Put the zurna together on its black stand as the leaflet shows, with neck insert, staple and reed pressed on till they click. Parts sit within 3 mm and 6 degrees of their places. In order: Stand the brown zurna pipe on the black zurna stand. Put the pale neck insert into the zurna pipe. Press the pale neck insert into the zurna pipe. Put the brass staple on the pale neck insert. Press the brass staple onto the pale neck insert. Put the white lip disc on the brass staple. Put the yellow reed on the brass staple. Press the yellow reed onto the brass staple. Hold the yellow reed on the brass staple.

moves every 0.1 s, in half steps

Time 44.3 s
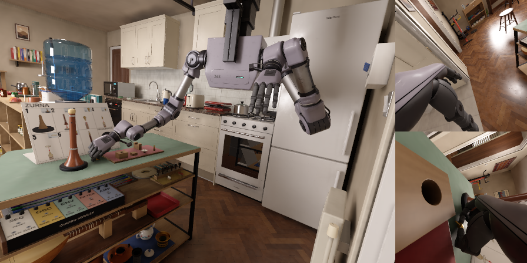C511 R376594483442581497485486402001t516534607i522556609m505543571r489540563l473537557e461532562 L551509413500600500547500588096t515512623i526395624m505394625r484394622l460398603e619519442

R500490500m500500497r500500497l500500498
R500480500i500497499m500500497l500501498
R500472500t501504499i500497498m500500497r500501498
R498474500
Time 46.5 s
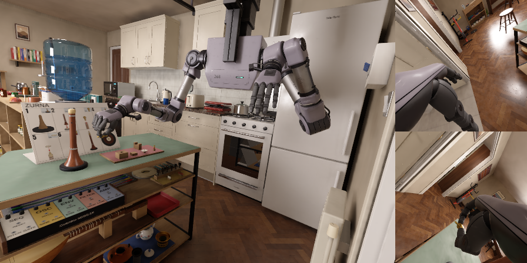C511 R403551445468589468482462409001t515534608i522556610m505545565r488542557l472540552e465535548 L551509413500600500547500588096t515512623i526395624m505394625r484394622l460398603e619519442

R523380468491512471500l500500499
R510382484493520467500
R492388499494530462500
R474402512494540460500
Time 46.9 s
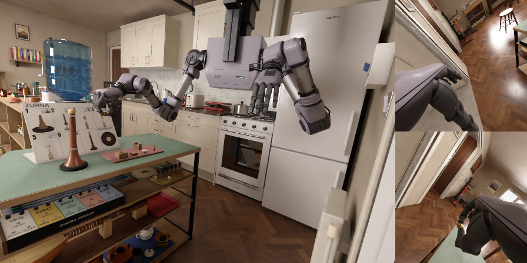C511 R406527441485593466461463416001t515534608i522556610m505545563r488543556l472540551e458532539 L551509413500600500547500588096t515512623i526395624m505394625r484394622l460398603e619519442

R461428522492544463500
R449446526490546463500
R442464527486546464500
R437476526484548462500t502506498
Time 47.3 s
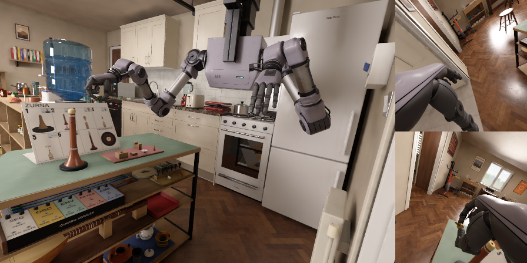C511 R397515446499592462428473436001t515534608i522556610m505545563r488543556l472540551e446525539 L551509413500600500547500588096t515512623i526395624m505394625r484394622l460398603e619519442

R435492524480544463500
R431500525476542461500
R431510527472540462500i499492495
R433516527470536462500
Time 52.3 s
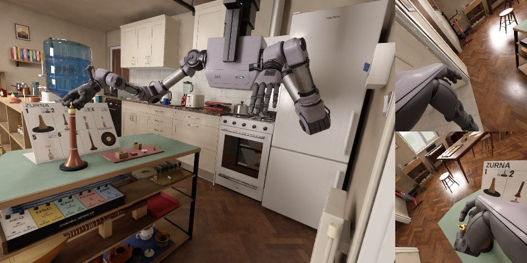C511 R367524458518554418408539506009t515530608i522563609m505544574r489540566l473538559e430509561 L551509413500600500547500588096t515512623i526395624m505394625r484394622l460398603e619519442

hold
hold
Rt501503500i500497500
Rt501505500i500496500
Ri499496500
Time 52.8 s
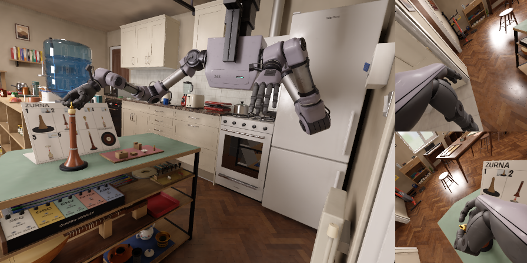C511 R367524458518555418408539506005t516532608i522560609m505544574r489540566l473538559e430509561 L551509413500600500547500588096t515512623i526395624m505394625r484394622l460398603e619519442

Rt500503500i500495500
Rt500502500i500495500
Rt500502500i500495500
Rt500503500i500495500
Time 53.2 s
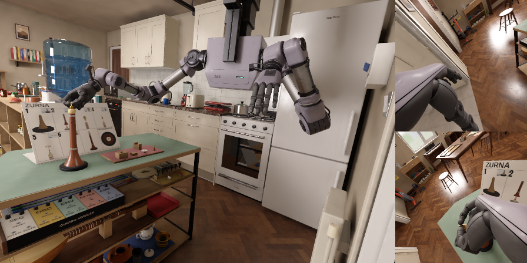C511 R367524458518555418408539506000t516536608i522555609m505544574r489540566l473538559e430509561 L551509413500600500547500588096t515512623i526395624m505394625r484394622l460398603e619519442

Rt500504500i500495500
Rt500504500
Rt500501499i500499499
Rt501503497i500497497m500500498r500500498l500500499
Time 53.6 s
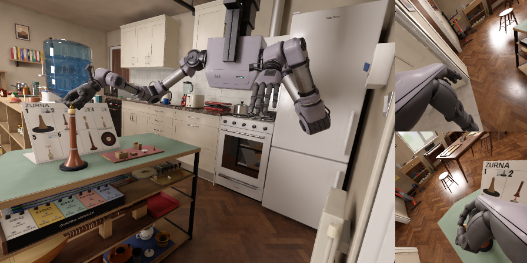C511 R367524458518555418408539506000t515537609i521552610m505544574r489540566l473538559e430509561 L551509413500600500547500588096t515512623i526395624m505394625r484394622l460398603e619519442

Rt501506496i500494495m500500497r500500497l500500497
R500502500i500495496m500500497r500500497
R500504500i500494497m500500497r500500497l500500498
R500508500m500500497r500500497l500500498
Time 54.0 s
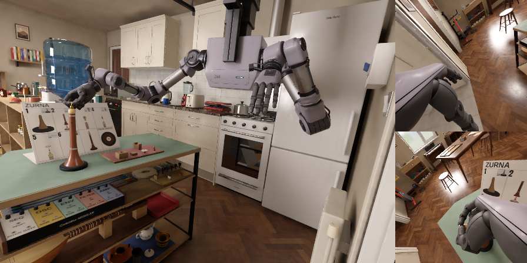C511 R367524458518554418408539506000t515539607i521551608m505544570r489540562l473538556e430509561 L551509413500600500547500588096t515512623i526395624m505394625r484394622l460398603e619519442

R500514502m500500497r500500497l500500498
R502518502m500500497r500501497l500500498
R503522504
R505524503i500496498m500500497r500501498l500501498
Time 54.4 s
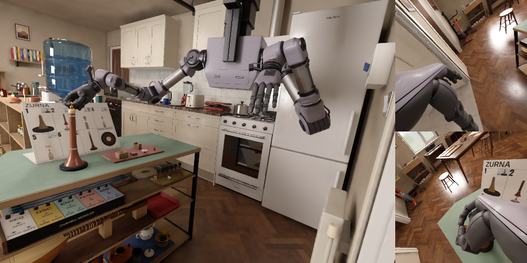C511 R367525457517554418408539506000t516538607i521550608m505544566r488541558l473538554e430510561 L551509413500600500547500588096t515512623i526395624m505394625r484394622l460398603e619519443

R505526503
R505524503m500501497r500501498l500501498
hold
hold
Rr500501499l500501499
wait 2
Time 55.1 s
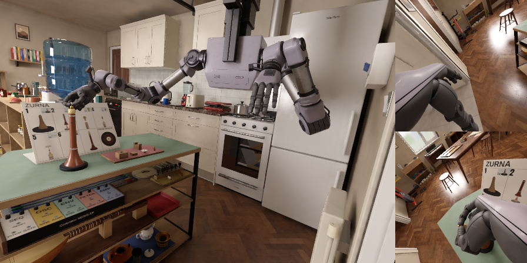C511 R367526457517554418408538506000t516537606i521549608m505545563r488543555l472540551e431510561 L551509413499600500547500588096t515512623i526395624m505394625r484394622l460398603e619519443

R505520503t501512496i499491494m500500501r500499501l500500501
R505514503t502520491i499485488r500499502
R503508504t503523488i499482485r500500501
R502502502t502517492i499486489
R500500502t501505498i500495497
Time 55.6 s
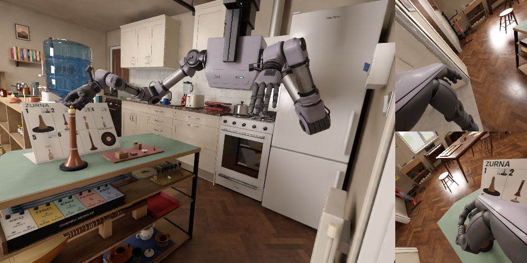C511 R367525458518555418408539506000t515539606i521549608m505545564r488543557l472540552e430510561 L551509413500600500547500589096t515512623i526395624m505394625r484394622l460398603e619519442

R500498502t501498499i500501500
R499492504
R499484506t501498500i500501500
R497476519502500502500t501498500
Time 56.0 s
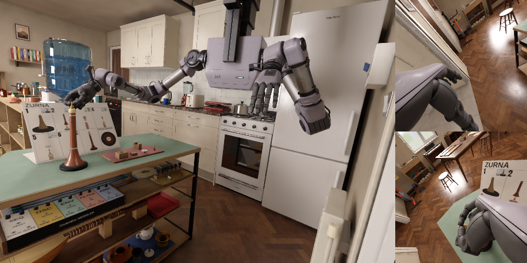C511 R367524458518555418408539506000t516536606i521551609m505545564r488543557l472540552e429509562 L551509413500600500547500588096t515512623i526395624m505394625r484394622l460398603e619519442

R495478533509498505500t501499500
R498508551520498509500t500495501i501506500m500499503r500499502l500499502
R506544564533496515500t499491503i501512501m500499506r500498505l500499504
R519578570544492521500t499488503i501514501m500499507r500498507l500499505
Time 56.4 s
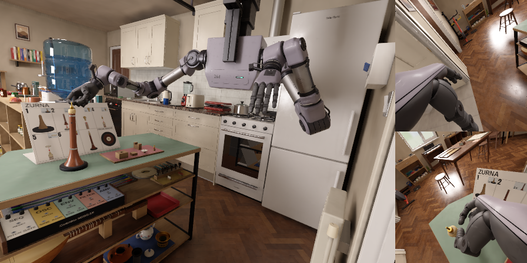C511 R366526468515566426406532510005t516531607i522557609m505544567r488542559l473539554e427502571 L551509413500600500547500588096t515512623i526395624m505394625r484394622l460398603e619519442

R532592572550490524500t499488501i501513501m500500506l500499504
R549594567553486526500t500489501i501512500m500500504r500499504l500499503
R567590562553482526500t500492500m500500503l500499502
R584582556550480522500t500497500r500500502
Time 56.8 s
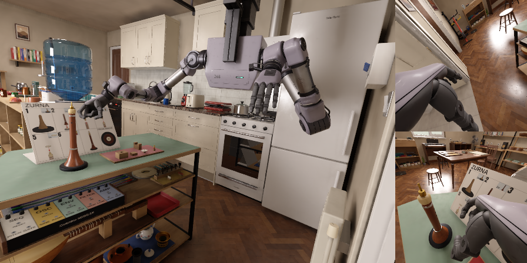C511 R375545483506589455401511508026t515517609i523573609m505543573r489540565l473538559e435509576 L551509413500600500547500588096t515512623i526395624m505394625r484394622l460398603e619519442

R599572551550480520500t500500499l500500501
R613560547547480517500t500502499
R622552543543482515500t500502500
R623546545540484512500
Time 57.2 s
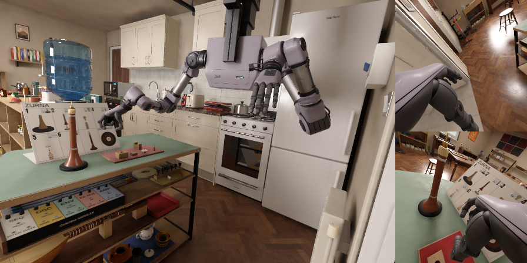C511 R396558494497599486400496496026t515518608i523574609m505543574r489540566l473538559e457526576 L551509413500600500547500588096t515512623i526395624m505394625r484394622l460398603e619519442

R621544550542486508500
R610546558544486507500
R599552565543486505500
R585560574545486505500
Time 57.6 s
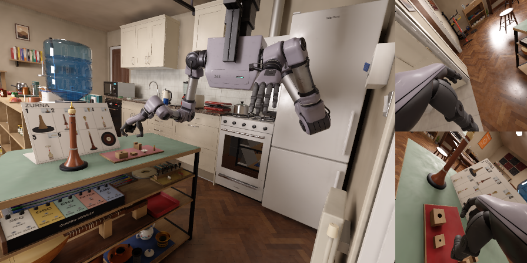C511 R419567508491598515401493484025t515518609i523574609m505543574r489540566l473538559e489536573 L551509413500600500547500588096t515512623i526395624m505394625r484394622l460398603e619519442

R566560571543486503500
R545558556533488503500
R528550536520492501500
R511536519510496500500
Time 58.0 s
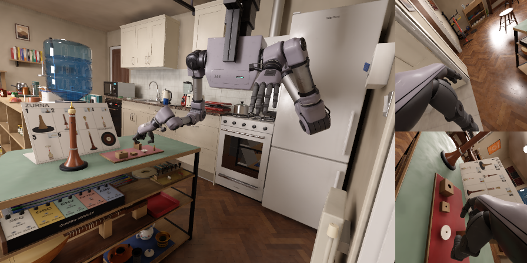C511 R429578520486592537403496475025t515518609i523574609m505543574r489540566l473538559e504534576 L551509413500600500547500588096t515512623i526395624m505394625r484394622l460398603e619519442

R503522506
hold
R500504498
hold
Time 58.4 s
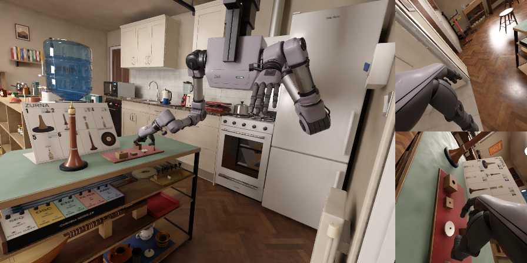C511 R429581521486591538403496474025t515518609i523574609m505543574r489540566l473538559e505534576 L551509413500600500547500588096t515512623i526395624m505394625r484394622l460398603e619519442

hold
hold
R500508500
R500516502498498500500
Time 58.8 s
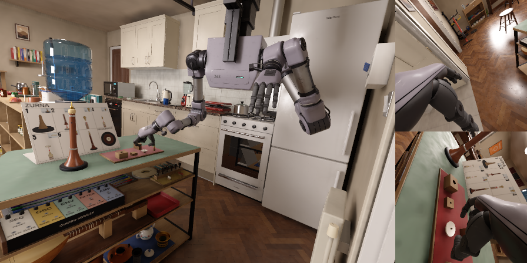C511 R429582521486591538403496474025t515518609i523574609m505543574r489540566l473538559e505534576 L551509413500600500547500588096t515512623i526395624m505394625r484394622l460398603e619519442

R500528502
R500532502
R500526500
R500516500
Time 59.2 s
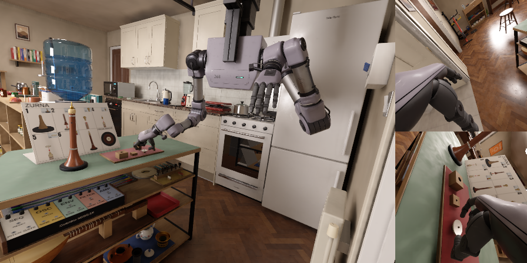C511 R429588521486592538404496474025t515518609i523574609m505543574r489540566l473538559e505534577 L551509413500600500547500588096t515512623i526395624m505394625r484394622l460398603e619519442

hold
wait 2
Rt500504500i500497500
Rt500505500i499495500
Rt500505500
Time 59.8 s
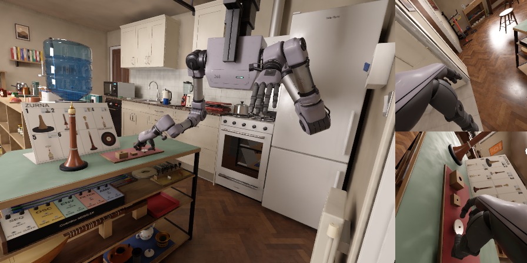C511 R429588521486592538404496474023t515520609i523573609m505543574r489540566l473538559e505534577 L551509413500600500547500588096t515512623i526395624m505394625r484394622l460398603e619519442

Ri499495500
Ri500495500
Rt500501500i500495500
Rt500502500i500495500
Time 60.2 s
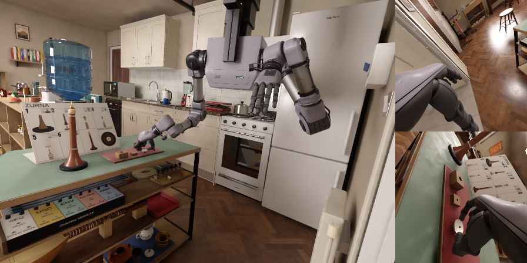C511 R429588521486592538404496474015t515524609i523566610m505543574r489540566l473538559e505534577 L551509413500600500547500588096t515512623i526395624m505394625r484394622l460398603e619519442

Rt500499500i500499500
Rt500502499i500498499m500500499r500500499l500500499
R500502502t501504498i500497498m500500497r500500497l500500497
R500500502t501505498i500495498
R500496500m500500497r500500497l500500498
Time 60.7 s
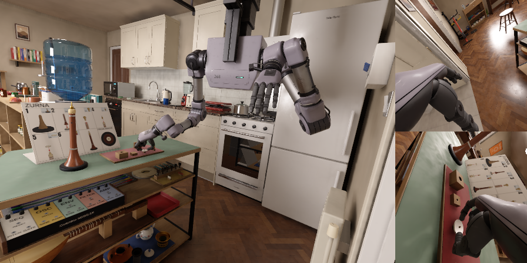C511 R429588521486592537404496474015t516524609i523565610m505543572r489540564l473538557e505534577 L551509413500600500547500588096t515512623i526395624m505394625r484394622l460398603e619519442

R500490500m500500497r500500497l500500498
R500484500t500504499m500500497l500500498
R500482500m500500497r500500497l500500498
R500482500
